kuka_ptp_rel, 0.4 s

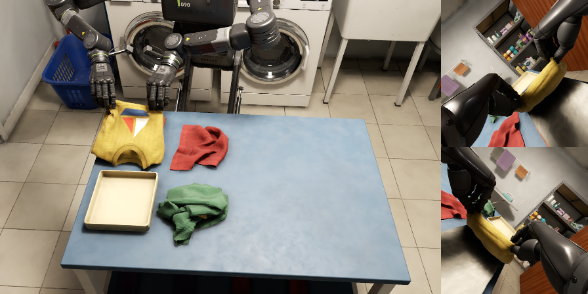R joints 62 60 -70 114 26 -34 49, 553 -188 134, 48 17 -86, 76 41 50, 0, tips 12 47 123, 23 58 127, 2 53 129, -12 47 122, -27 49 109. L joints 94 13 -109 107 16 -79 102, 533 -46 134, 51 -3 -86, -85 17 -50, 0, tips 19 -39 125, 22 -55 127, 5 -53 125, -13 -47 121, -28 -49 109. Torso joints 287. Base. Camera 1511 344 1034, -68 -11 -73, -18 98 2

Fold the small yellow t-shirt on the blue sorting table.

R: PTP_REL {A1 -6.11, A2 2.61, A3 1.30, A4 3.88, A5 -6.07, A6 0.20, A7 4.04}
L: PTP_REL {A1 -2.72, A2 -1.42, A3 -1.86, A4 2.85, A5 -2.05, A6 -3.97, A7 3.13}
SET_torso({t1 1.1})
